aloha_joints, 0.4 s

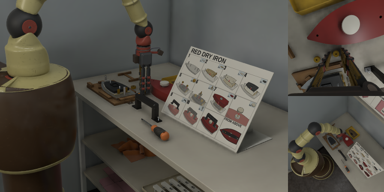R joints 10 21 41 90 0 27 -168, 552 -93 29, 0 0 -100, -39 -92 0, 36. Torso joints 252. Base. Camera -667 -1412 701, 63 68 -37, 74 -68 1
[0.178, 0.371, 0.719, 1.578, 0.004, 0.465, -2.924, 0.27, 0.252, 0.000, 0.000, 0.000]

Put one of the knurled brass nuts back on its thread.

[0.178, 0.371, 0.718, 1.578, 0.005, 0.465, -2.924, 0.12, 0.252, 0.000, 0.000, 0.000]
